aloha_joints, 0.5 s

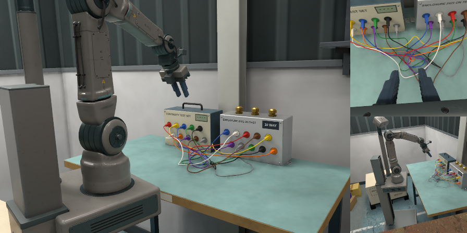R joints -16 -8 0 122 -3 36 7, 477 114 321, 49 11 -87, 21 -98 0, 30. Torso joints 572. Base. Camera -335 -818 450, 63 76 -18, 77 -64 -4
[-0.281, -0.134, 0.002, 2.130, -0.061, 0.623, 0.114, 0.27, 0.572, 0.000, 0.000, 0.000]

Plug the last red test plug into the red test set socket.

done
